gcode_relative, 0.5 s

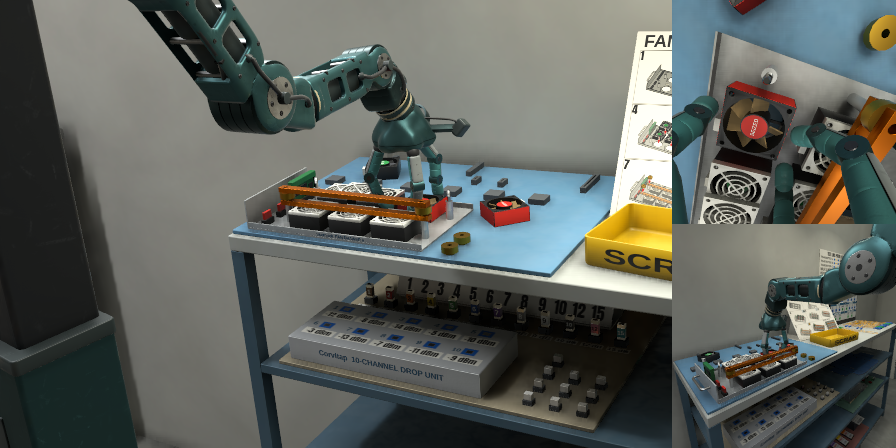R 593 87 927, 0 0 -100, -100 -2 0, 65, tips 0 -73 153, 14 8 153, -28 16 152. Base. Camera -485 -901 1444, 64 69 -35, 70 -70 -11

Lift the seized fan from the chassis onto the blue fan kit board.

G91 G1 X0.0 Y0.7 Z-5.8 A0.0 B0.0 C0.0 S50.0
M100 (thumb) 0.0 14.4 0.6
M100 (index) -4.6 -2.7 -1.8
M100 (middle) 9.8 -5.5 0.4
